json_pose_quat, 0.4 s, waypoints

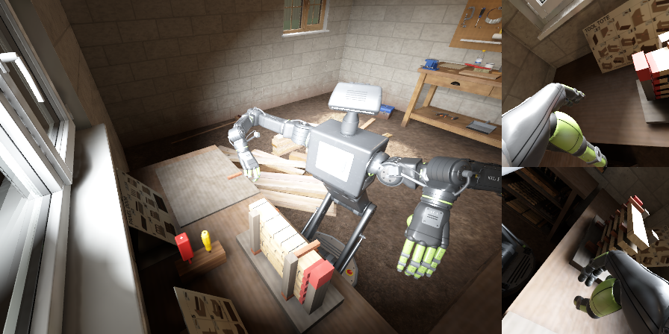R 328 -278 194, 0 1 -100, 18 98 1, 23, tips 14 27 125, 24 66 125, 6 66 125, -10 40 66, -22 39 59. L 386 382 361, 0 0 -100, -97 -26 0, 96, tips 15 12 123, 21 -106 124, 4 -106 125, -13 -107 122, -28 -104 102. Base. Camera 904 389 896, -52 -62 -59, -75 67 -3
{"right": {"position": [0.328, -0.278, 0.194], "rotation": [0.002, -0.091, -0.996, -0.007], "gripper": 0.023, "thumb": [0.014, 0.027, 0.125], "index": [0.024, 0.066, 0.125], "middle": [0.006, 0.066, 0.125], "ring": [-0.010, 0.040, 0.066], "little": [-0.022, 0.039, 0.059]}, "left": {"position": [0.386, 0.382, 0.361], "rotation": [0.001, 0.793, -0.610, -0.002], "gripper": 0.096, "thumb": [0.015, 0.012, 0.123], "index": [0.021, -0.106, 0.124], "middle": [0.004, -0.106, 0.125], "ring": [-0.013, -0.107, 0.122], "little": [-0.028, -0.104, 0.102]}, "base": [0.000, 0.000, 0.000]}

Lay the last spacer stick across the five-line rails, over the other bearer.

{"right": {"position": [0.288, -0.411, 0.147], "rotation": [0.000, -0.091, -0.996, -0.003], "thumb": [0.015, 0.027, 0.125], "index": [0.024, 0.065, 0.125], "middle": [0.006, 0.065, 0.125], "little": [-0.021, 0.039, 0.059]}, "left": {"position": [0.385, 0.382, 0.361]}}
